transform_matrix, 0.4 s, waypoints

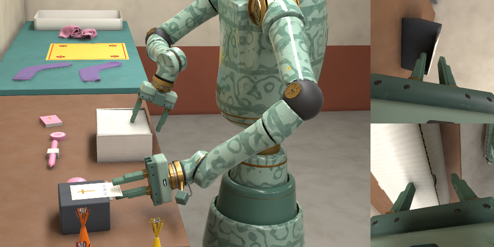R 377 9 80, 37 0 -93, -93 -1 -37, 75. L 480 459 77, 98 10 -15, 15 1 99, 25. Base. Camera 525 1687 667, -15 -93 -33, -99 15 3
right matrix: 0.008 -0.929 0.370 0.377 -1.000 -0.007 0.005 0.009 -0.002 -0.370 -0.929 0.080; gripper: 0.075
left matrix: -0.099 0.154 0.983 0.480 0.995 0.009 0.099 0.459 0.006 0.988 -0.154 0.077; gripper: 0.025
base: 0.000 0.000 0.000

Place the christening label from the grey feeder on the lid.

right matrix: 0.005 -0.933 0.360 0.377 -1.000 -0.005 0.002 0.008 0.000 -0.360 -0.933 0.077
left matrix: -0.099 0.154 0.983 0.481 0.995 0.009 0.099 0.459 0.006 0.988 -0.154 0.077; gripper: 0.000
